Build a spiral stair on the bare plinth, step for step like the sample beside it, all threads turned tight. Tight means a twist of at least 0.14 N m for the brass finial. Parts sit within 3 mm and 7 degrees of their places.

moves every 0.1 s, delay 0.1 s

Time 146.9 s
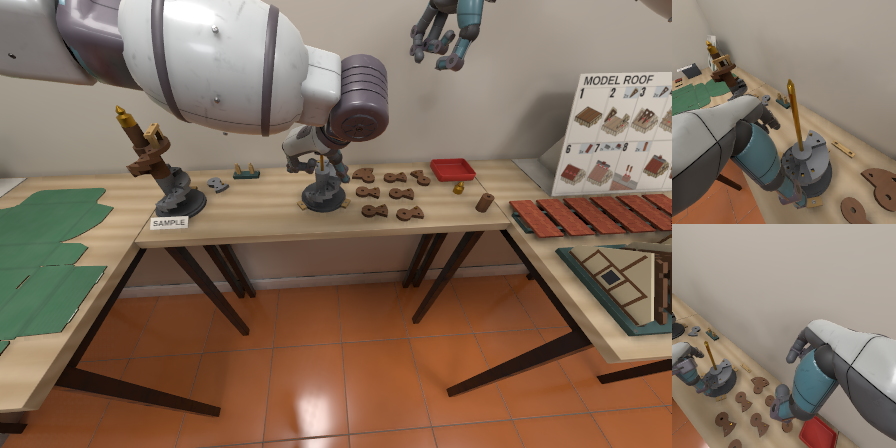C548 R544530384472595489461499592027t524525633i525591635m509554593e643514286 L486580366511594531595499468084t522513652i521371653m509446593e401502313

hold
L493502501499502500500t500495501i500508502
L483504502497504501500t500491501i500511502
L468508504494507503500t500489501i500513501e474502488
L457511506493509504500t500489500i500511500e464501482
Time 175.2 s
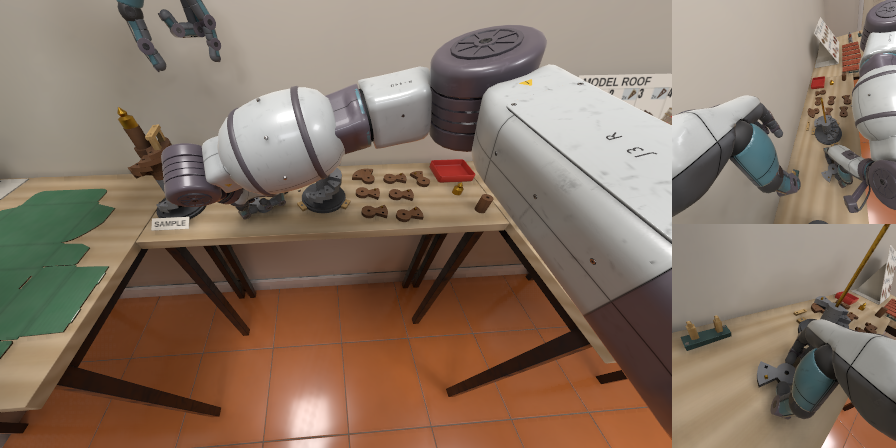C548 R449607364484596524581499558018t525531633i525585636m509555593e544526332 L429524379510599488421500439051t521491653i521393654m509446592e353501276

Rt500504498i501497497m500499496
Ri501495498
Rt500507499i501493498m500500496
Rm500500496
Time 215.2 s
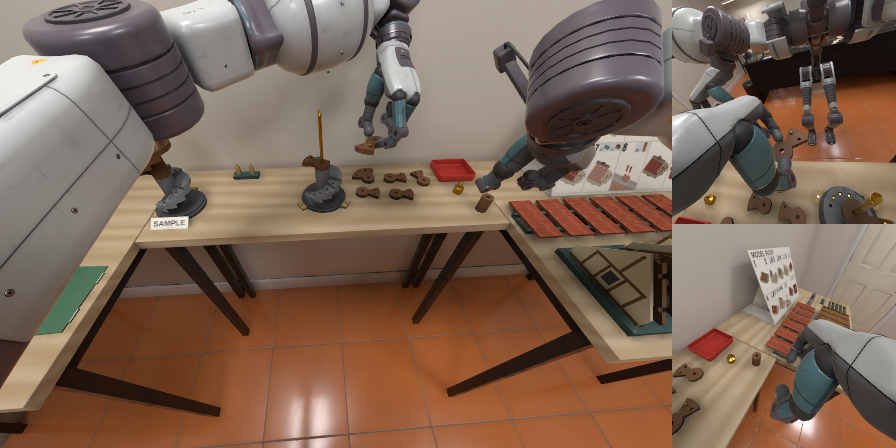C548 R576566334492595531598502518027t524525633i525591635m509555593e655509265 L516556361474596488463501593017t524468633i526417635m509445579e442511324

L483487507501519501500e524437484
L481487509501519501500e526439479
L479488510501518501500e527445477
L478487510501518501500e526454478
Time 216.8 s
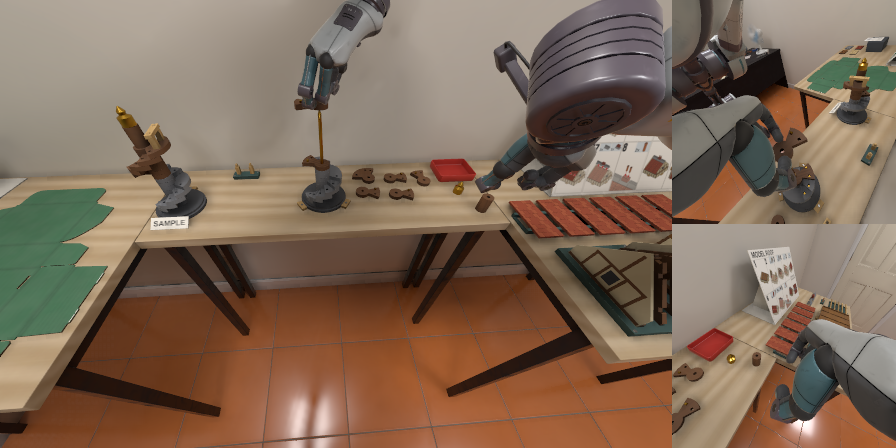C548 R576566334492595531598502518027t524525633i525591635m509555593e655509265 L489544374473596512543501590017t525468633i525416636m509444579e452472308

Lt501496499m500501502
hold
hold
L500500500503501500500
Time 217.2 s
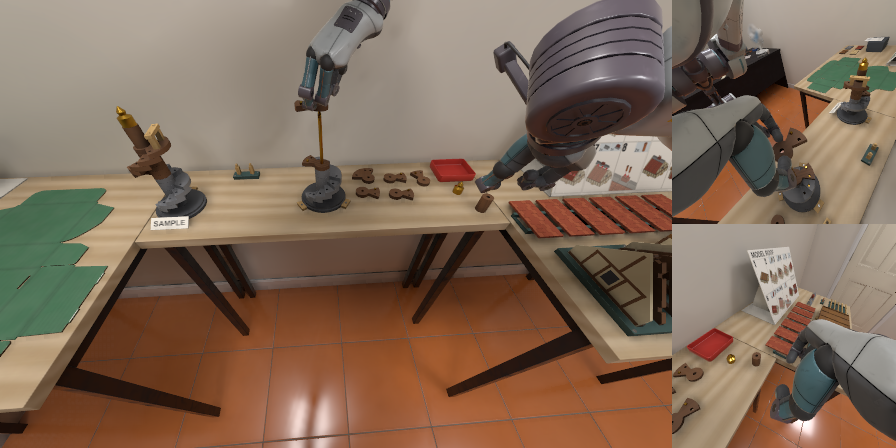C548 R576566334492595531598502518027t524525633i525591635m509555593e655509265 L489544374473596512543501590016t525467633i525416636m509445581e452472308

L500500499505501499500e488497498
L499500498507501499500
L499503499508500498500e481498499
L499510499505500499500m500500501e483506504
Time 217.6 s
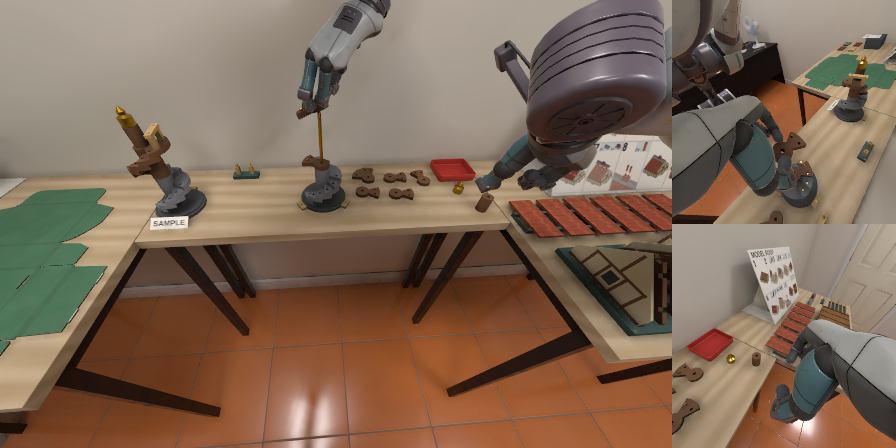C548 R576566333492595531598502518027t524525633i525591635m509555593e655509265 L489545374474595520544493589016t525467633i525416636m509445581e446470307

L499519500e484518511
L500530500e485528516
L500537500e487530516
L500540500t500495498i501504499m500500499e493525512
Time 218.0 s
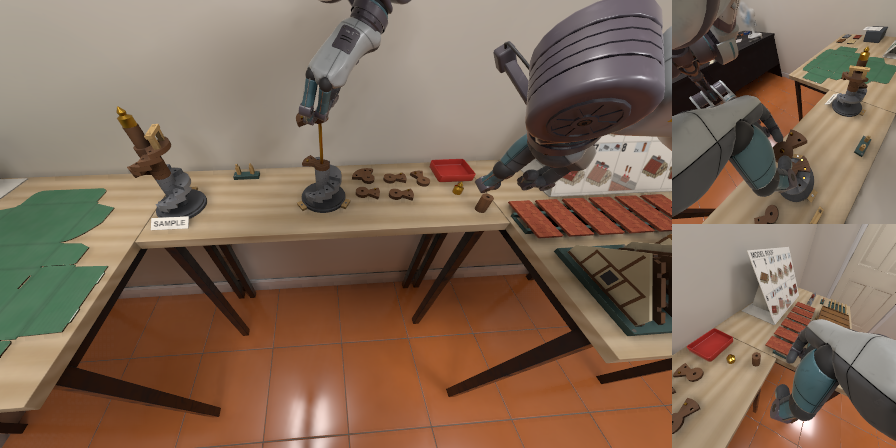C548 R576566334492595531598503518027t524525633i525591635m509555593e655509265 L489554374475594523544490589016t525468633i526417635m509445582e440480313

L500537500t500496498i501503499e498519509
L500534499t500495498e498516507
L500530499t500496498i500503499e500513506
L500522500t500495498
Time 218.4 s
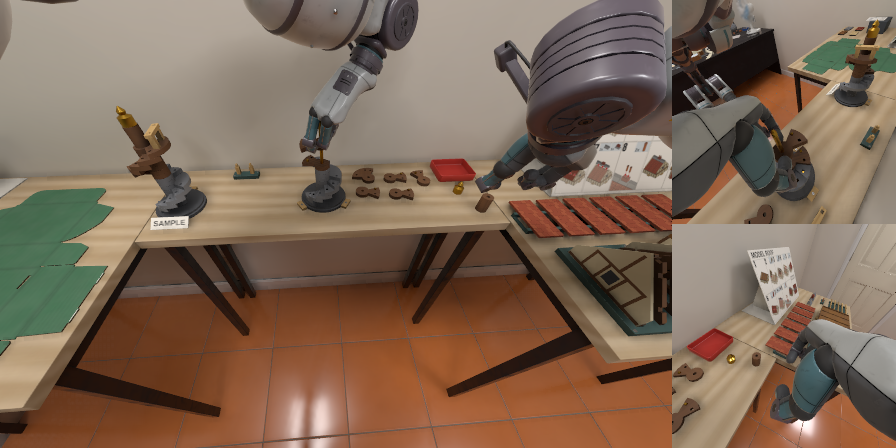C548 R576566334492595531598502518027t524525633i525591635m509555593e655509265 L489569374475594523544490589016t525468633i526417635m509445581e440487316

L500514499t500494498i500504499m500500499
L500507499t500495498m500499499
L500503500t500494498m500499499
Li501505499
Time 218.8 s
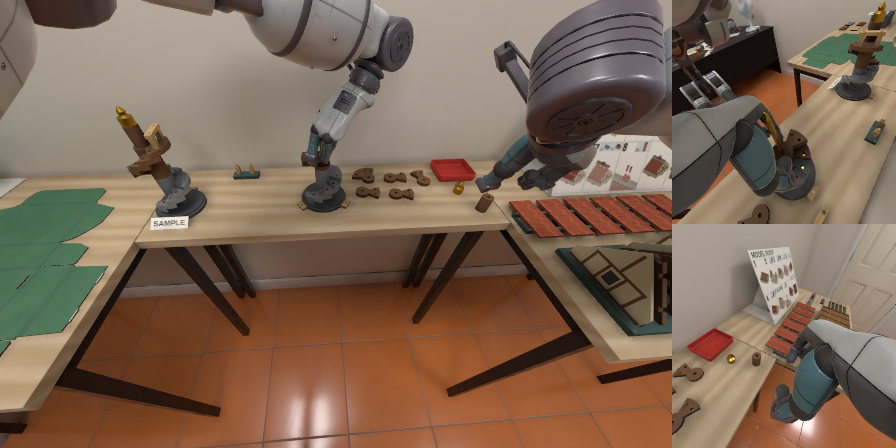C548 R576566334492595531598502518027t524525633i525591635m509555593e655509265 L489574374475594523544490589017t525468633i526417635m509444580e440489317

Lt500493497m500500499
Lt500492497i501506498
Lt500494498i500504499
L500501500
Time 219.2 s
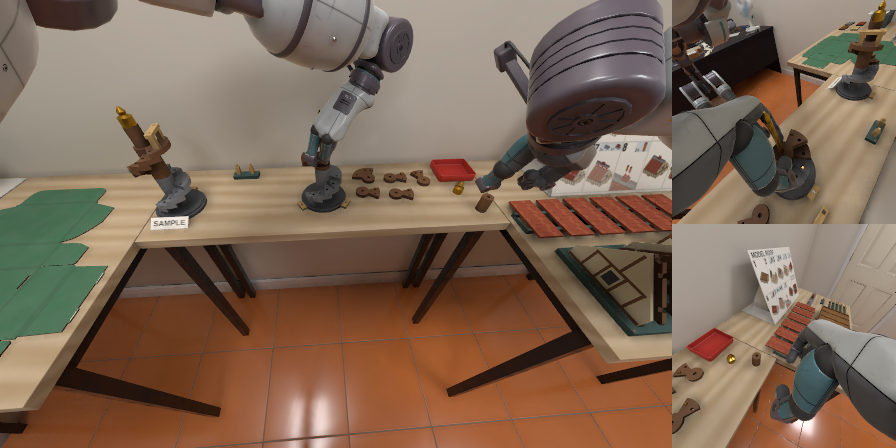C548 R576566334492595531598502518027t524525633i525591635m509555593e655509265 L489574374475594522544490589017t525468633i526417635m509444579e440489317

L500503500t500496498i500503499m500500501
L500506500t500495498
L500507500
L500506500t500494498i501504499
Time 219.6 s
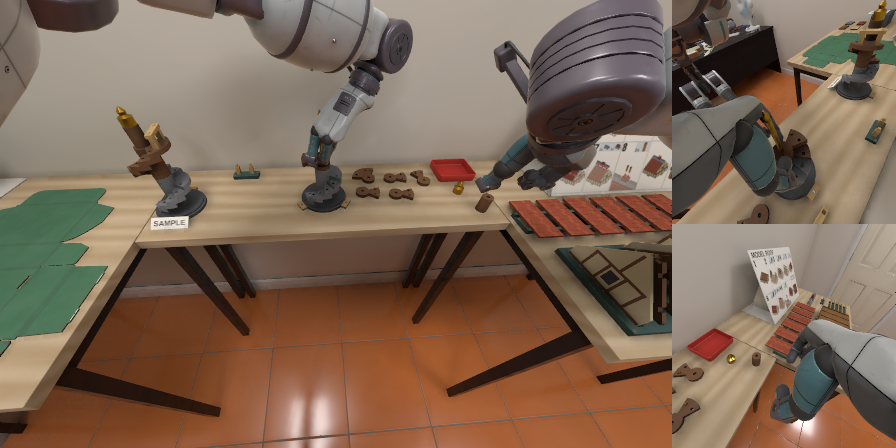C548 R576566334492595531598502518027t524525633i525591635m509555593e655509265 L489576375475594523544490589017t525468633i526417635m509444580e440490318

L500504500t500493497i501505498m500500499
L500504500i501506498
Lt500492497i501507498
hold
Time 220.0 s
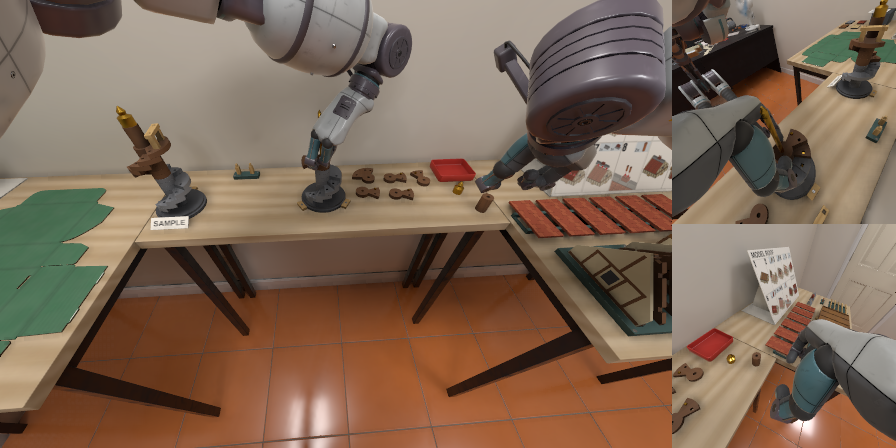C548 R576566334492595531598502518027t524525633i525591635m509555593e655509265 L489577375475594523544490589017t525468633i526417635m509444579e440491318

hold
hold
hold
L500501500t500495498i500504499
L500500500t500499500i500501500
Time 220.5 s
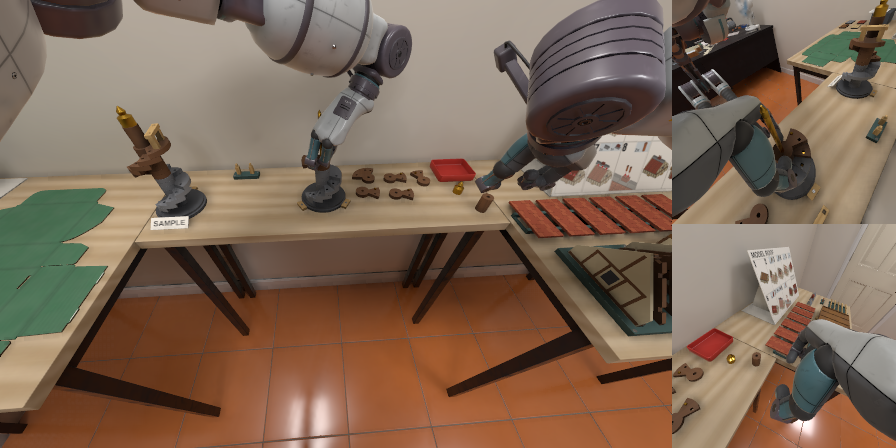C548 R576566334492595531598502518027t524525633i525591635m509555593e655509265 L489577375475594523544490589017t525468633i526417635m509444579e440491318

Lt500501500i500499500
hold
Lt500502500i500498500
Lt500502500i500498500m500500501
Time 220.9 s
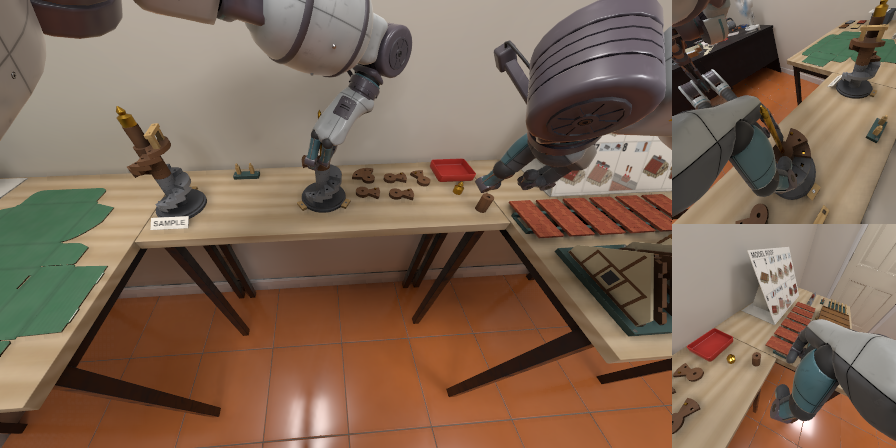C548 R576566334492595531598502518027t524525633i525591635m509555593e655509265 L489577375475594523544490589018t525469633i526416635m509444579e440491318

Lt500505500i499495500m500501506
Li499494500m500502509
Li499496500m500502509
Rt500499500i500501500 Lt499501500m500500507
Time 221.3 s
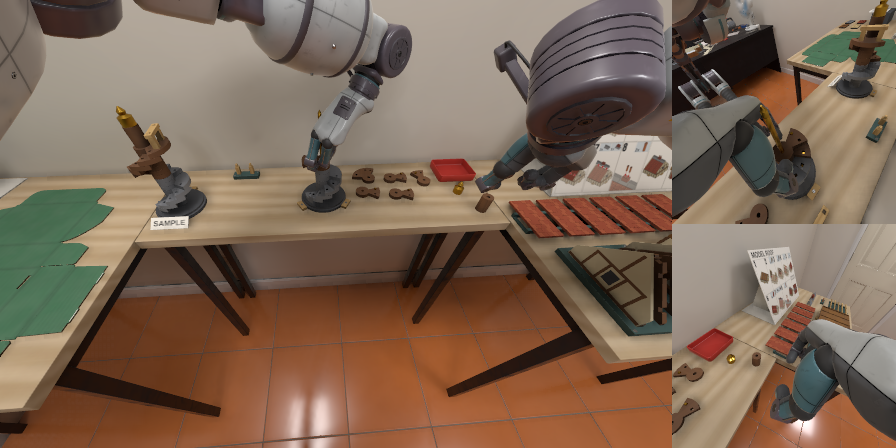C548 R576566334492595531598502518027t524525633i525591635m509555593e655509265 L489577375475594523544490589025t525474633i525410635m509446587e440491318

R498502505t500496504i499504504 L501494500m500499505
R495504511499499501500t499492510i498507509 L503487498e503490496
R491509522497498501500t496491514i497508513 L508483487e501484493
R487513532497497501500t498491514i499506513 L513484473m500500501e493488494
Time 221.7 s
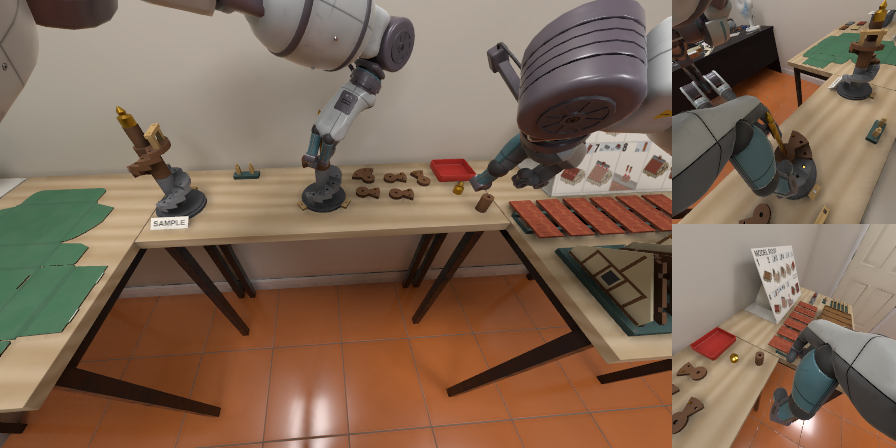C548 R574568338491595529598504519039t522518643i522599645m509555593e653508269 L490572372475594523544490589026t524474633i525410635m509445592e440487316

R483517539496497501500t500492510i500504509 L501488463e474494495
R481518542496496501500t502495505i500504505 L481494460
R480518543496496501500t502498502i499504502 L464496461
R480517543496496501500t502499500e476499530 L458496465e452486484
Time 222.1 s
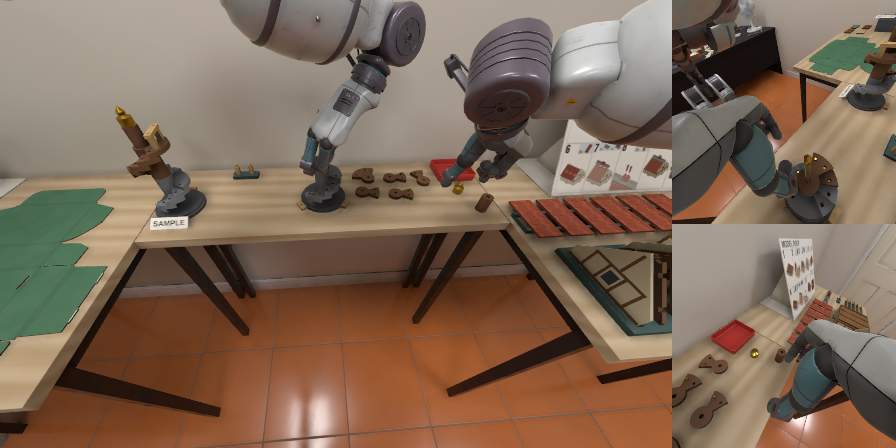C548 R566575355488597522597507524050t523510653i522606655m509555593e644507282 L485569356475594524544489589026t524474633i525410635m509446593e426483313

R481518544496497502500t501499500i500501500e475499530 L454495477499500500500e454489483
R482519544497497502500t498499500e474501529 L450495491e457494484
R483519543497496501500e475503527 L449497508e462500487
R483517541497496501500e475504526 L453497520e472503491
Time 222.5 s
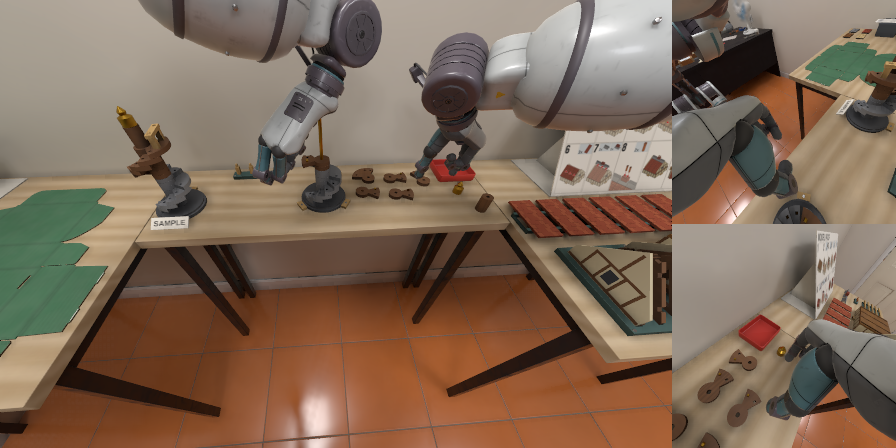C548 R559583373485598514595510528051t522509653i521606655m509555593e633507295 L465567352475594524545489589026t524474633i525410635m509446593e407480306

R485514535497497501500 L462497524e481505495
R489511526498498501500 L471497522e489504497
R494508517 L481498516
R496504510500499501500 L489498509
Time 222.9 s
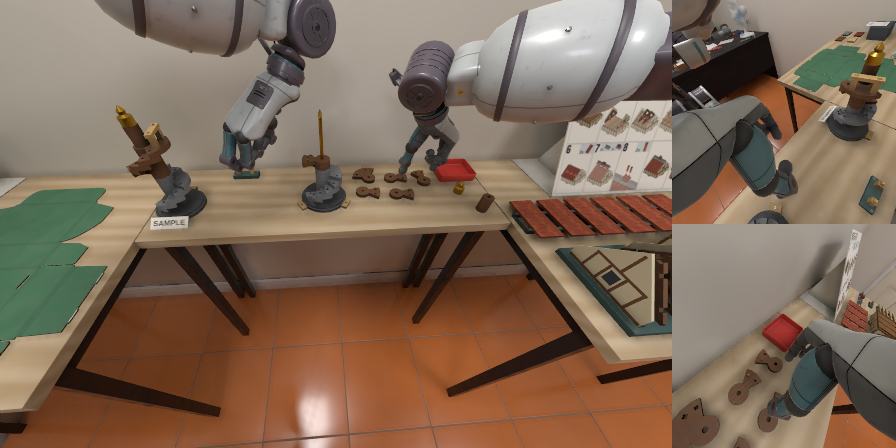C548 R554588385484598510594513530051t522509653i521606655m509555593e625509303 L452566360476594522544490589026t524474633i525410635m509446593e401481304

R498501506 L494499505
R499501503 L497499503
hold
hold
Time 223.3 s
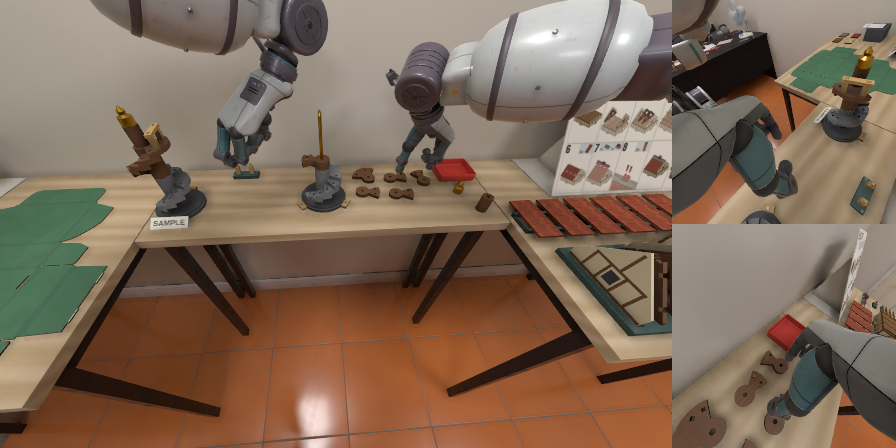C548 R553588387483598509594513531051t522509653i521606655m509555593e624510304 L450565362475594523544490589026t524474633i525410635m509446593e401482304

hold
R499506501
R499513502
R499519502
R500520502
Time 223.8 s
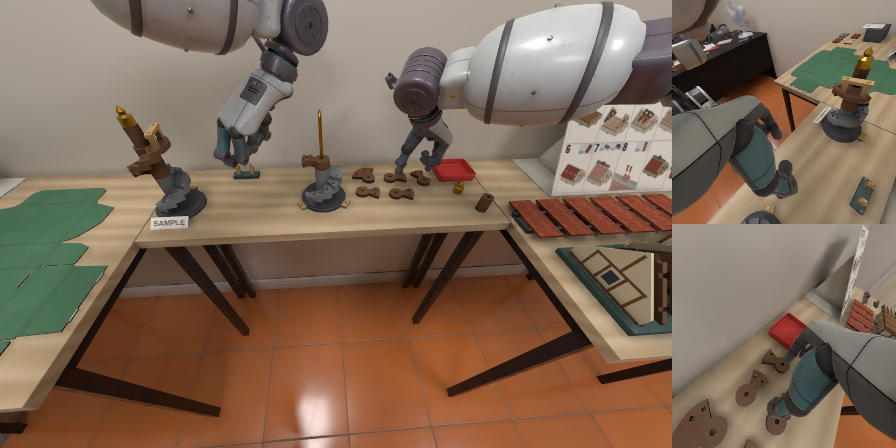C548 R553592387483598509594513531051t522509653i521606655m509555593e624512305 L450565362475594523544490589026t524474633i525410635m509446593e401482305

R500516501
R500510499
R500505499
hold
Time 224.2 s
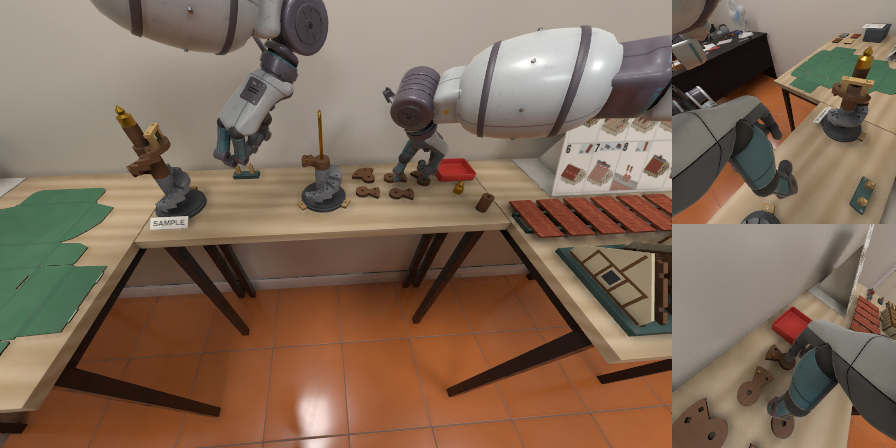C548 R552597387483598510594513531051t522509653i522607655m509555593e623514306 L450565362475594523544490589026t524474633i525410635m509446593e401482304

hold
Ri499500500
hold
hold
R500503495500500500500e502497498
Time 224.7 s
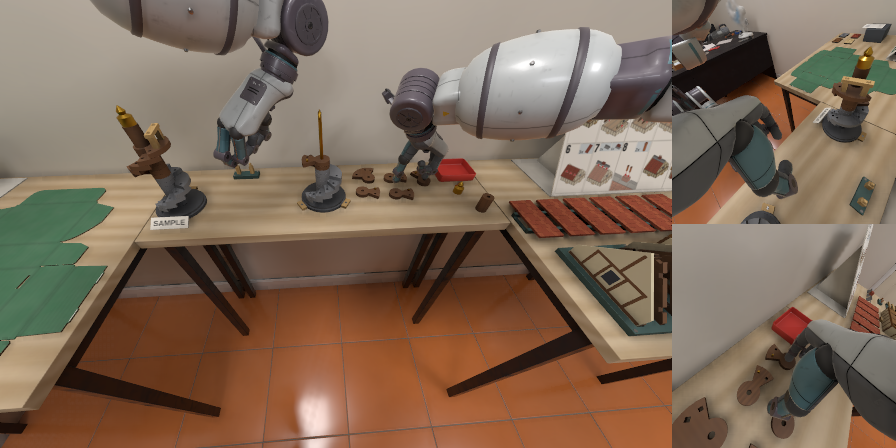C548 R553597388484598510594512531051t522509653i522607655m509555593e623514306 L450565362475594523544490589026t524474633i525410635m509446593e401482305

R500502489
R501502482
R501502478
R501502477 L500500500
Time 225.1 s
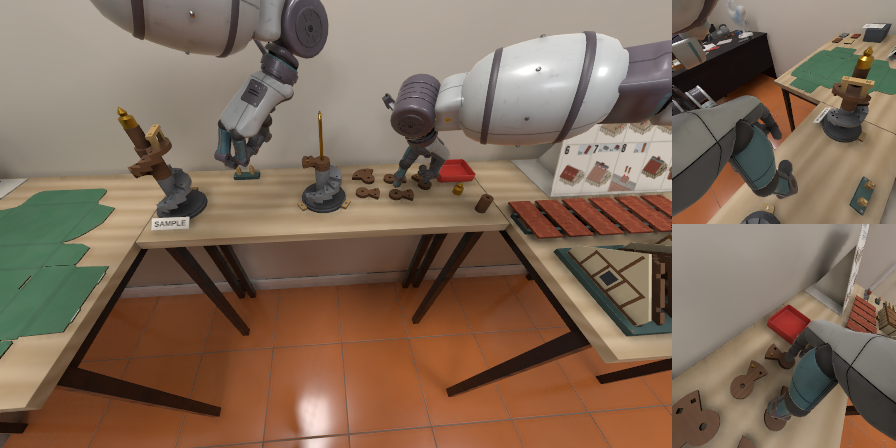C548 R553598381484598511594511531052t522509653i522607655m509555593e626514304 L450566362475594523544490589026t524474633i525410635m509446593e401482305

R501502477
R501502477
R501501477
R502501477e508498492
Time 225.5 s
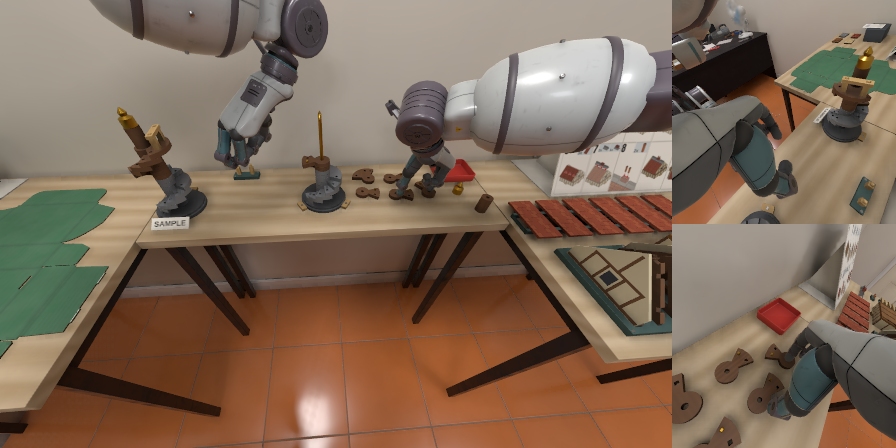C548 R553598372484598511594511531051t522509653i521607655m509555593e630514300 L450566362475594523544490589026t524474633i525410635m509446593e401482305

R502501477e507496492
R501501477e508498492
R501501478i499499500
R501501483
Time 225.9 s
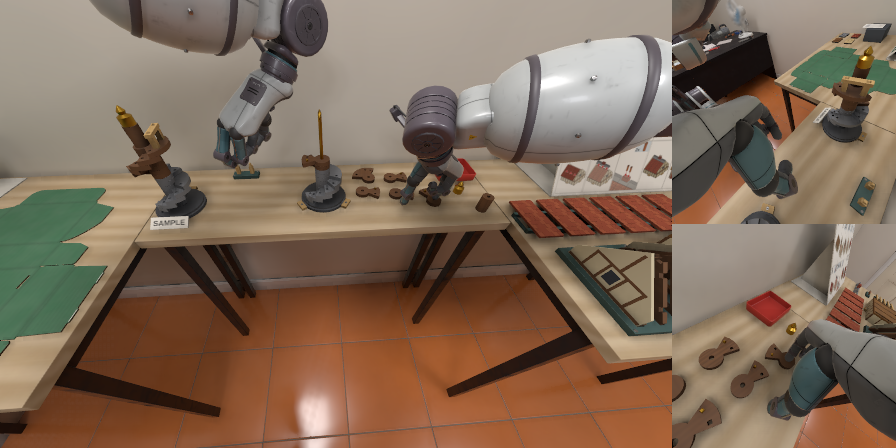C548 R554597362484598511594512531051t522509653i521607655m509555593e633513297 L450565362475594523544490589026t524474633i525410635m509446593e401482304

R501502488
R500502493
R500502496
hold
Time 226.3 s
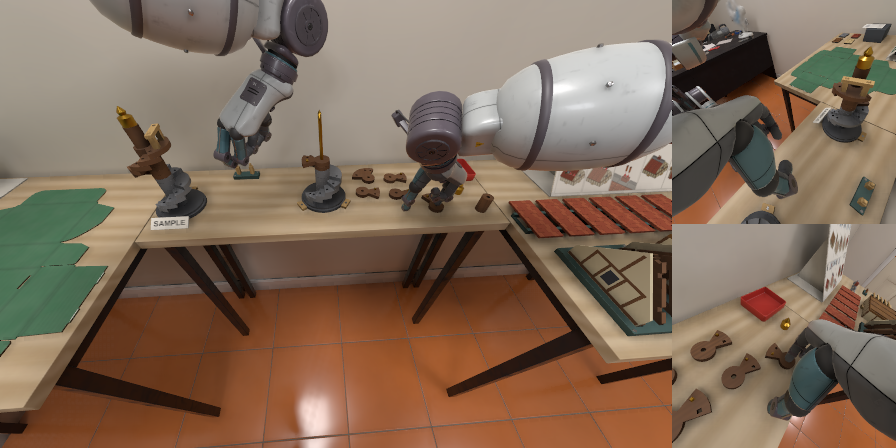C548 R554598359484598511594512531051t521509653i521606655m509555593e634513296 L450566362475594523544490589026t524474633i525410635m509446593e401482305

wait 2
Ri501500500
R501498499500501500500t500503500i501496498 L496500500
R501492499501503500500t500505496i501493492 L490501499
R503490498503506499500t501509490i502491487 L479501498e485499492
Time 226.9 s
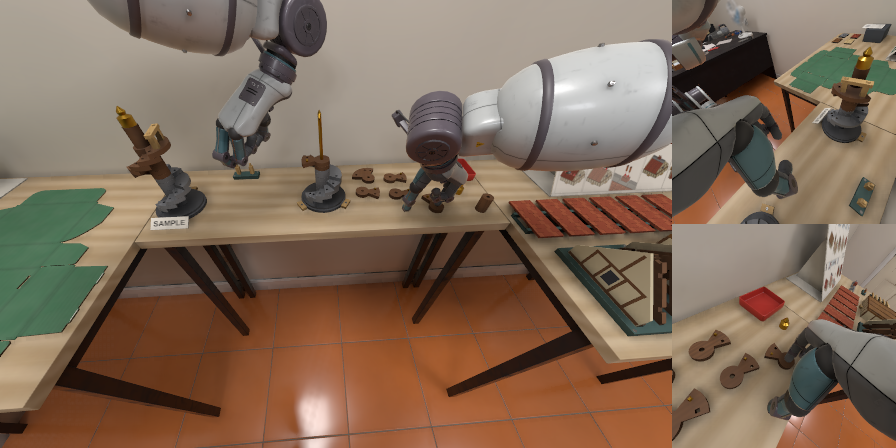C548 R554596358485598512595511530046t522512653i522601652m509555593e634513295 L448566362475594523544490589026t524474633i525410635m509446593e399482304

R507495495504512498500t502511483i502491484 L466500498e476499487
R509501493505516497500t502508485i501497492 L457499498e470500483
R510504493505517496500t501504490i501497494 L454500497e469501482
R510505494505517496500t501504495i500501500 L459501497e473502484
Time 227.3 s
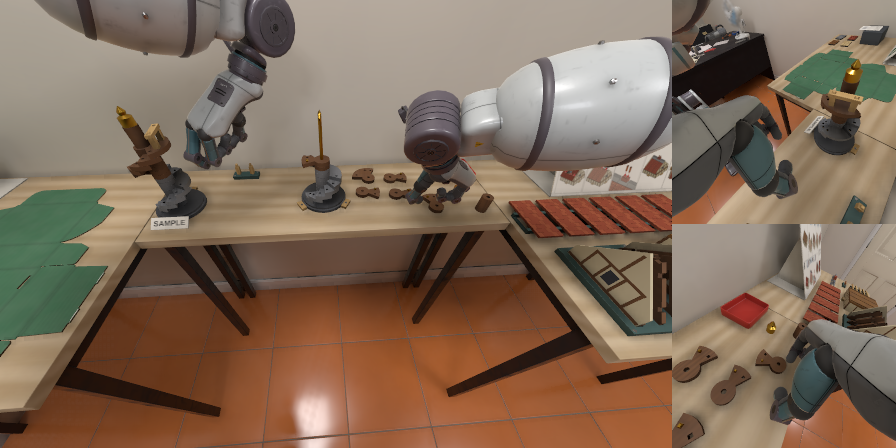C548 R558596356492597521599506510030t524523635i524593637m509555593e633513297 L432566361476594523544490589026t524474633i525410635m509446593e388482298

R510504494505517495500t500507497i500497500m500500499 L468499498e479502487
R509504494504516495500t500499500i500499499m500500501 L479499499e487501491
R507504496503513496500t499498502i500499499m500499500e491497508 L487500500
R505503497502509497500t500503499i501494496m500500498e491491506 L492501500
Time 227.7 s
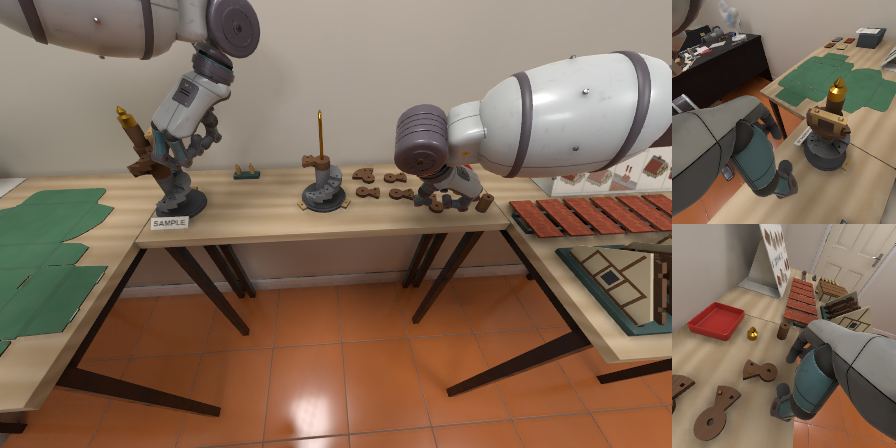C548 R562597354503596528599501488027t524525634i524591636m509554593e630513300 L421566361476594523544490589026t524474633i525410635m509446593e381483293

R503501499501506498500t500499499i500500499m499500500e493489504 L495500500
R502501499500504499500t501500499i500501500m500500501e496492502
Re497493501
R501501499
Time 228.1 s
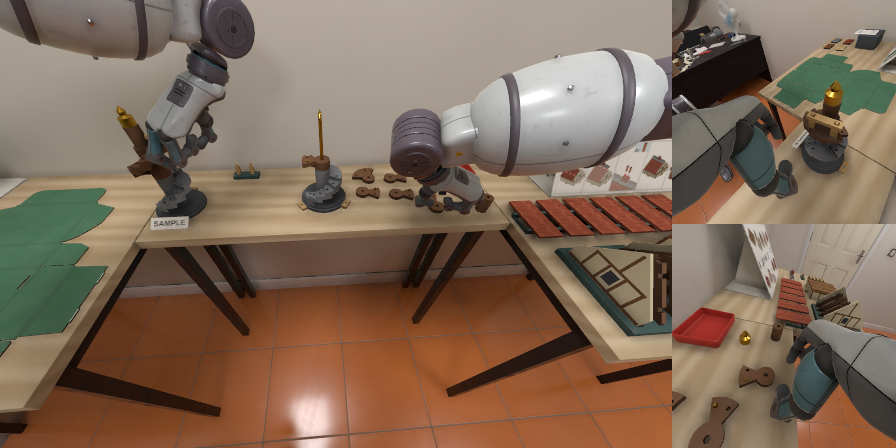C548 R563598354506596529598499482026t524526633i525591635m509554593e628510301 L420566360475594523544490589026t524474633i525410635m509446593e380483293

L500500500
R500500500
hold
R500500500
R501502504
R502506511500501500500
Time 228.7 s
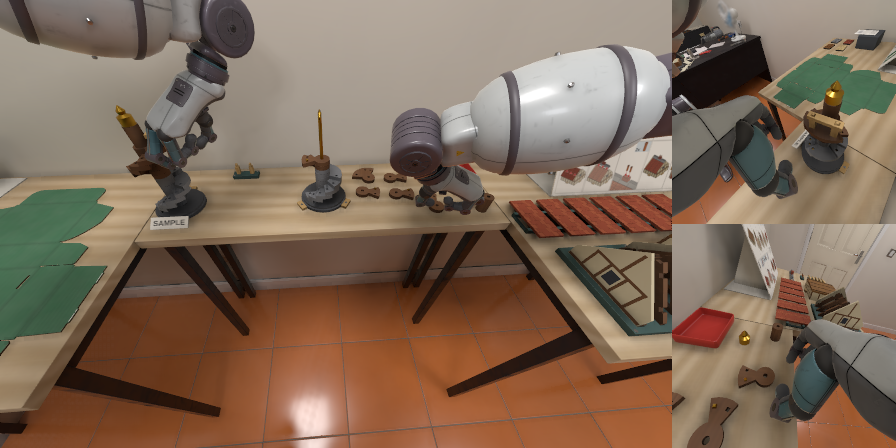C548 R563597354506596529598499482026t525526633i525591635m509554593e628509301 L420565360475594523544490589026t524474633i525410635m509446593e380483293

R503512517
R504517521
R503518518
R501515509
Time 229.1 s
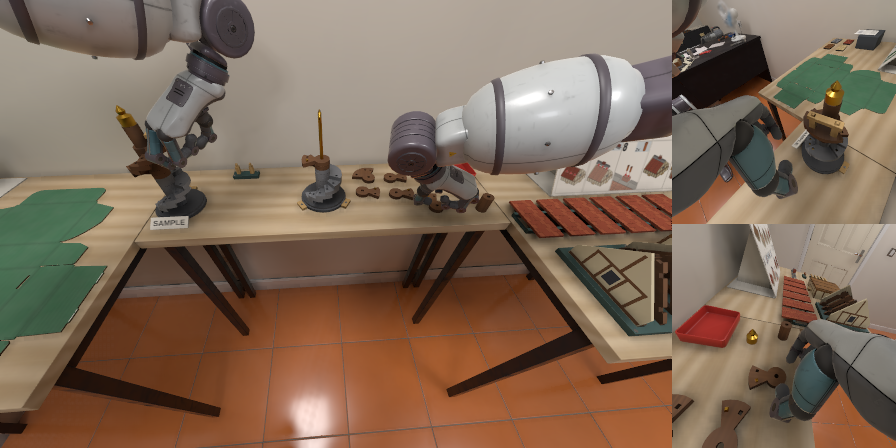C548 R565603361507596528598499481026t525526633i525591635m509554593e625513304 L420565360475594523544490589026t524474633i525410635m509446593e380483293

R500510502
R500505499
R500502499
R500502500
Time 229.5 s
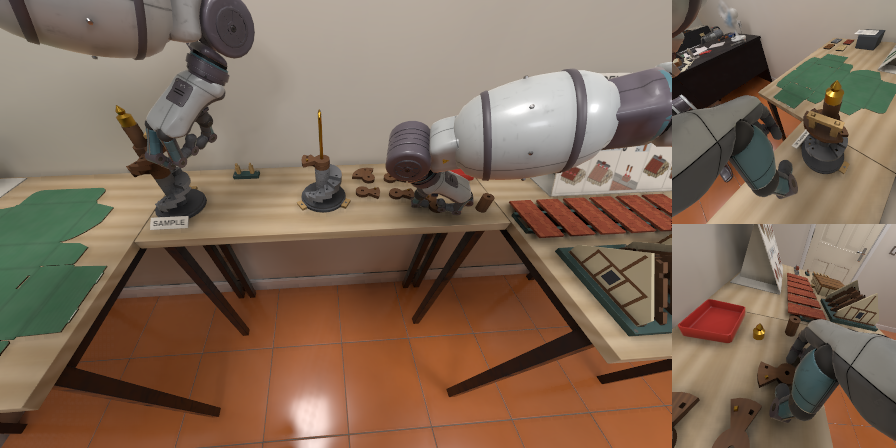C548 R565606362506596528598499481026t525526633i525591635m509554593e625514304 L420565360475594523544490589026t524474633i525410635m509446593e380483293

Rt499500501i500499500
hold
Rt499499501
Rt499503500i500497500
Rt500506500i501494500
Rt500510500
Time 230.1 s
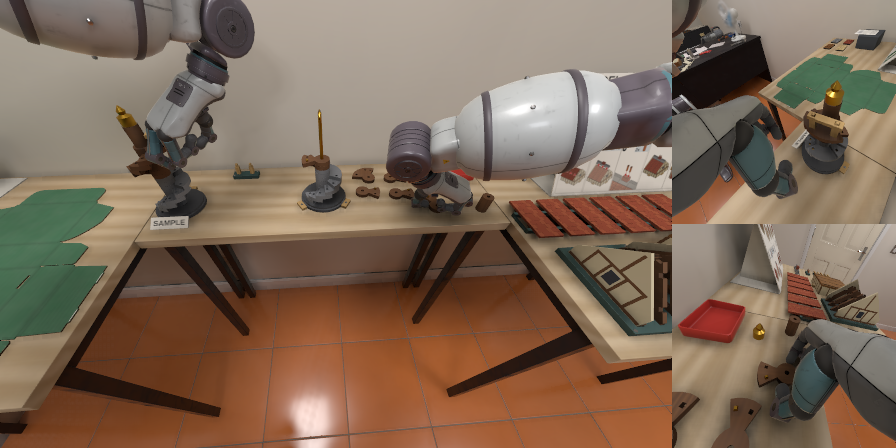C548 R565607363506596529598499481022t525528633i525587635m509554593e625514304 L420565360475594523544490589026t524474633i525410635m509446593e380483293

Ri501495500
Rt499498500i500499500
Rt499499499i500496498m500500498
Rt500502498i501493497m500499496
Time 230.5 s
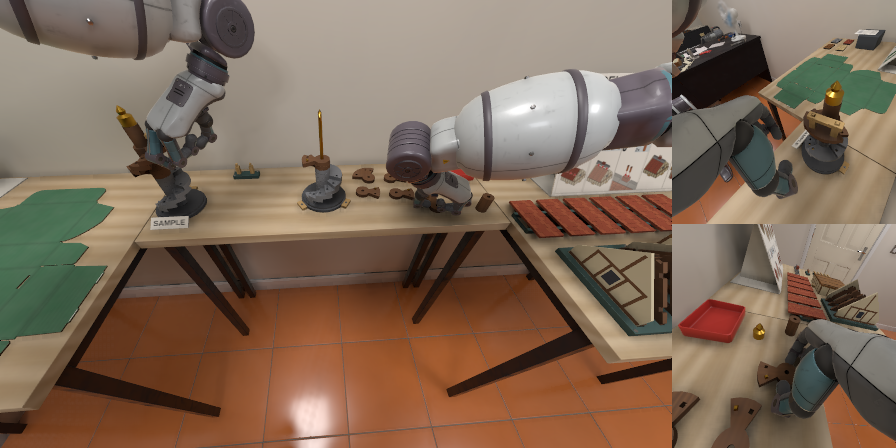C548 R565607363506596529598499481019t525530633i525585635m509554593e625514304 L420565360475594523544490589026t524474633i525410635m509446593e380483293

Rt500504499
Rt500506499i501493498m500500496
Rm500500496
Rm500500496
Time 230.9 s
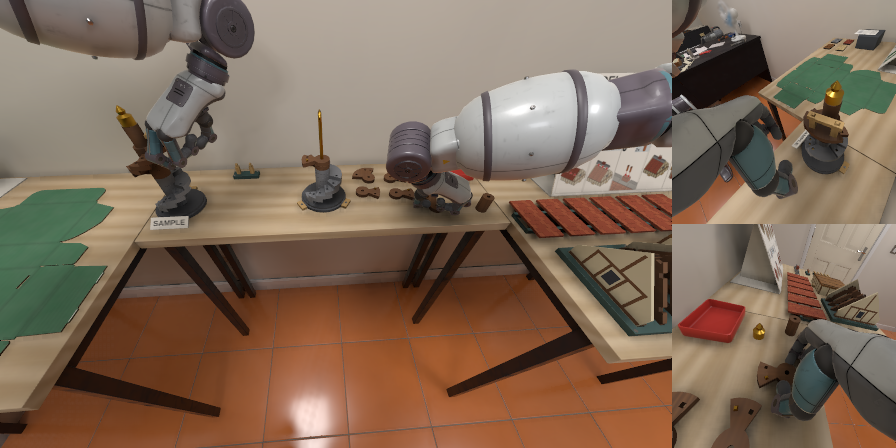C548 R565607363506596529598499481017t525531632i526584634m509554587e625514304 L420565360475594523544490589026t524474633i525410635m509446593e380483293

Rm500500496
hold
Rm500500496
hold
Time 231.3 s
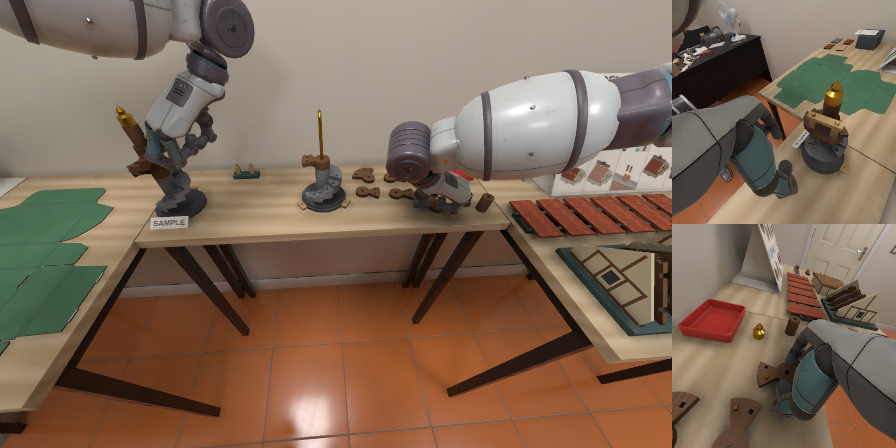C548 R565607363506596529598499481017t525532633i526584635m509554583e625514304 L420565360475594523544490589026t524474633i525410635m509446593e380483293

R500497500m500501497 L502500498500498500500
R500488500 L505498495500496500500
R496474498500497500500t500504499i501494499m500501498 L509496492500492500500
R489461494500492500500t500502499i500496499m500501498e502476492 L513494488499487500500
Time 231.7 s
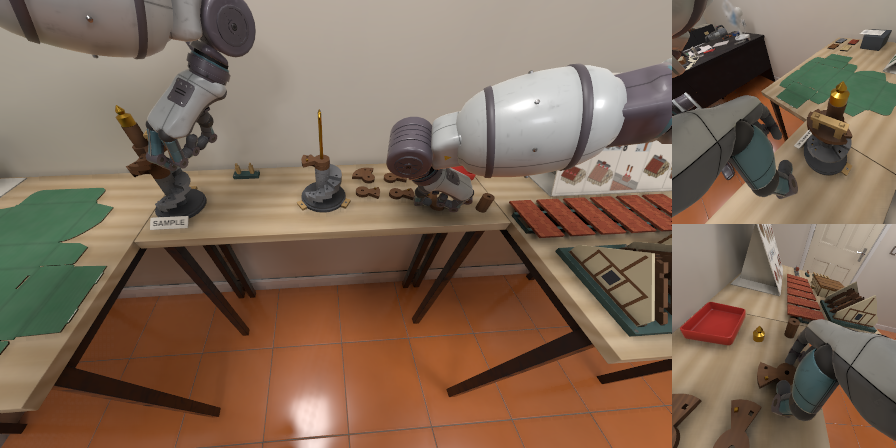C548 R564601362506596528598499483018t524532633i525584635m509555580e626512303 L422564358474594522539490592026t524474633i525410635m509446593e380482293

R483453492500487500500t500501499m500501500 L514493486499483500500
R478451490500483500500m500500501 L513493488499482500500e507496503
R476454490500481500500t500502499 L512495491499481500500e506496502
R475456490500480500500t500503499i501494498 L511496494499481500500e504499502
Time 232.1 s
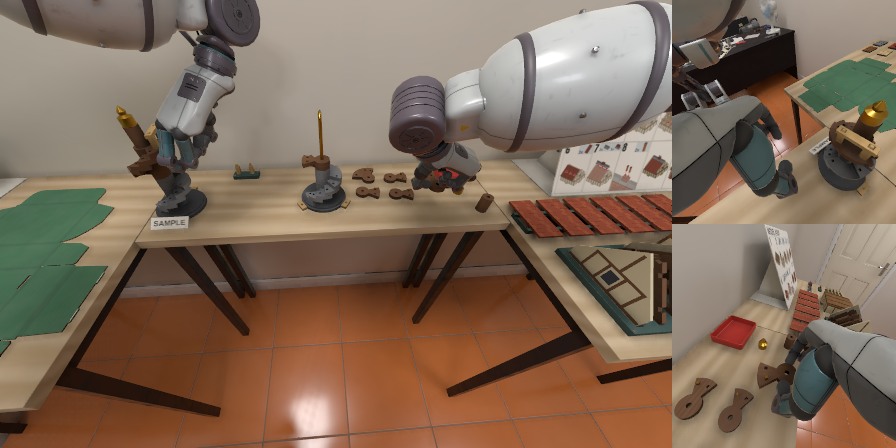C548 R555582358499595530600499506018t524531633i525584635m509555580e627501299 L427562353469594513514491599026t524474633i525410635m509446593e383481294

R475459492499480500500t500504499m500500499 L509497495499481499500e499506503
R475463495499481500500i501493498 L508497497499481499500e494513503
R474468498500481501500t501505498m500501499 L506497499499481499500e493514503
R474473500500480501500 L505498500499481499500e495508501
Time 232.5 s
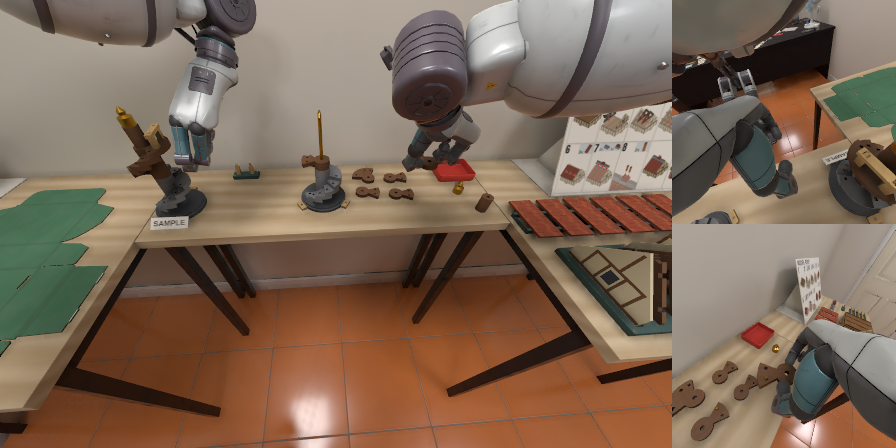C548 R544566356491596528594499534018t524531633i525584635m509555579e627493295 L431560351467594503486492599026t524474633i525410635m509446593e382485296

R475476503500480501500 L504498501499481499500e494508500
R475480505500481501500 L504498502500481499500e491514501
R474483506500481501500e503510502 L502499503500481499500e489515500
R474484508500480500500e504514504 L501499504500481499500
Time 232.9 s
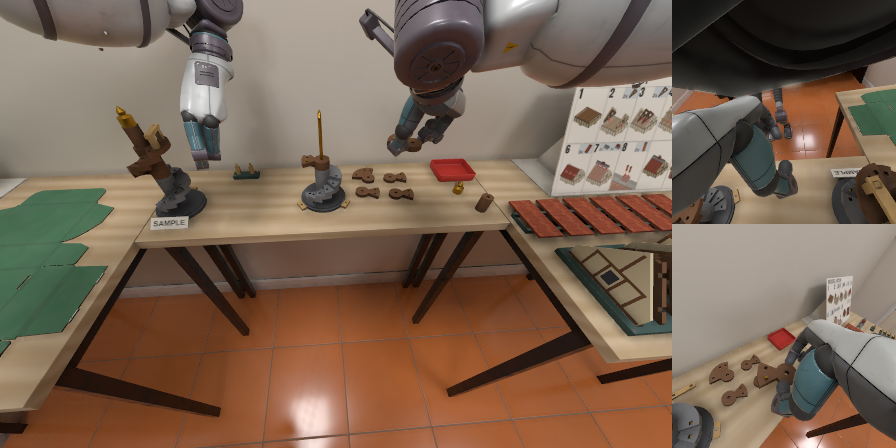C548 R533557357484596524581499559018t525531633i525584635m509556579e627491294 L433559351468595494459493591026t524474633i525410635m509446593e379490296

R475488509500480500500e503515505 L501500505499481499500e492509498
R474489510500480501500e501516506 L502499504499481499500e489514499
R474490511500481501500e501514506 L501499504500482499500e487516498
R474490512500481501500e499507504 L500499504500482499500e486513495
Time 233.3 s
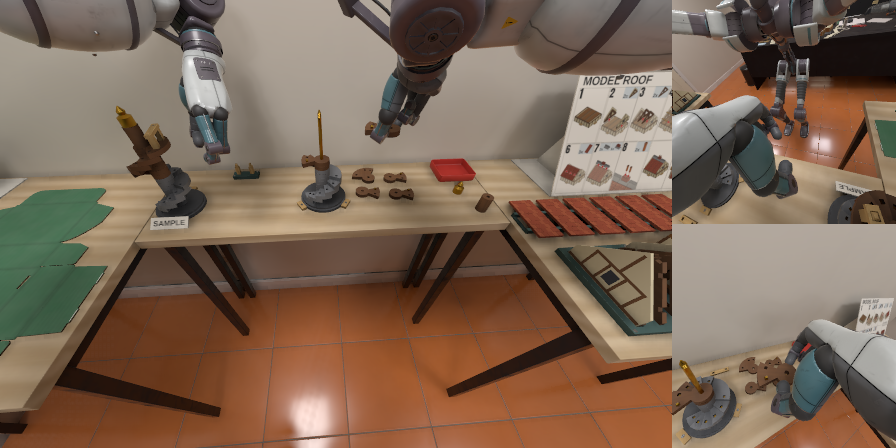C548 R522552361478596518560499580018t525531633i525584635m509556579e627497297 L433559353472595484436494576026t524474633i525410635m509446593e375494295

R473491511500481501500e498503503 L501499504500481499500e486513495
R474491511500480501500e497503504 L501500503500481499500e485514493
R474491512500480502500e497504504 L501499504500481499500
R474491512500481502500t500506498i501492497e496504505 L501499504500481499500
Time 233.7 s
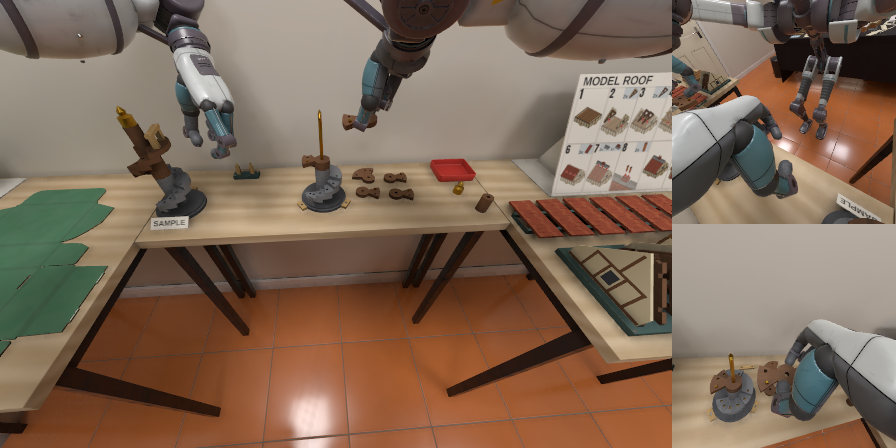C548 R510547365474596510535500594018t525532633i526583635m509556579e625497299 L434559354478595477417494556026t524474633i525410635m509446593e370499293

R474492512500481501500e494503507 L501499504500481499500e485512490
R473491512500481501500e492503508 L501499503501482498500e482515489
R472491512500481501500e491504509 L500500503501482498500
R473492511500481501500e490505509 L500499503500481499500e483513489
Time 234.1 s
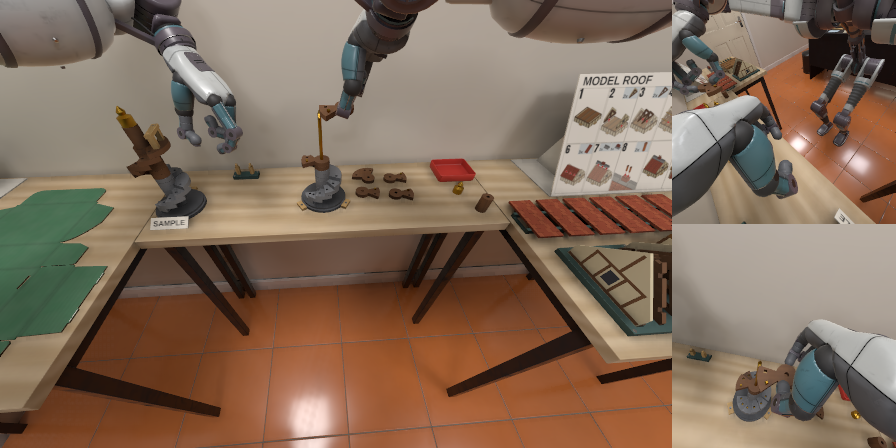C548 R499543369473596502507500600018t525532633i526583635m509556579e621498302 L435558355486595472405495531026t524474633i525410635m509446593e364503288

R476494510500482501500e491505509 L501498503500481499500
R480497510500485501500e492505508 L500500503501481499500
R486501508500489501500 L500499503501481499500
R491505504500493501500 L501499502501481499500e484507484
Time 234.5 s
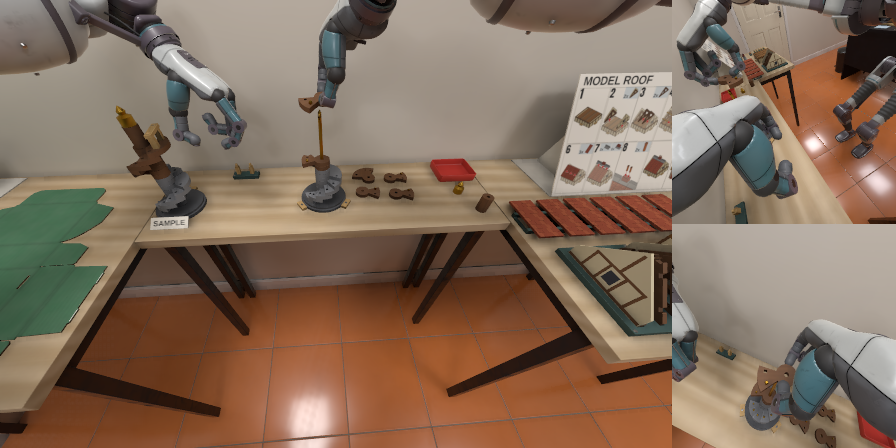C548 R490541373473596496485500599018t525532633i526583635m509556579e617499306 L436558357495595469400496504026t524474633i525410635m509446593e357506283

R495506502i501494498 L501498502501481499500e483512484
R498505501500499501500t500503499i501496499 L501499502501481499500
Rm500499501 L500500502501481499500
Rm500499502 L500499503501481499500
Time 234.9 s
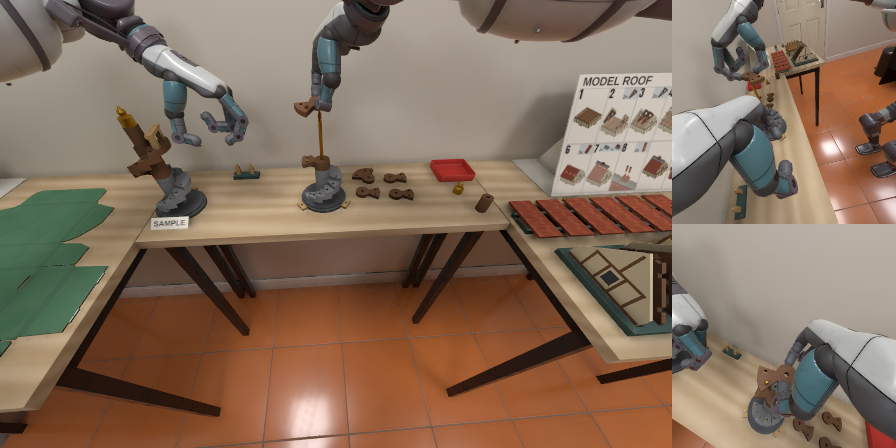C548 R489544373472596495482500598018t525532634i526583635m509556579e616501307 L437558358504595470403497476026t524474633i525410635m509446593e351509276

L501498502501482499500
Rm500500502 L501498502501482499500
L501499502501481499500e489496481
L500499502501481499500
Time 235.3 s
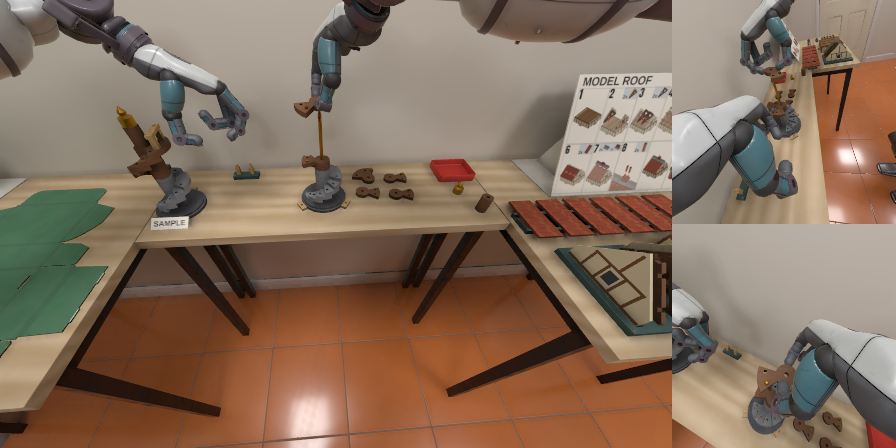C548 R489544373472596495482500598017t525532634i526583635m509555581e617501307 L438557359513595473413498450026t524474633i525410635m509446593e347508269

L501499502501481499500
L501499502502481499500e490503484
L501499502502481500500
L501499501501481500500e492504487
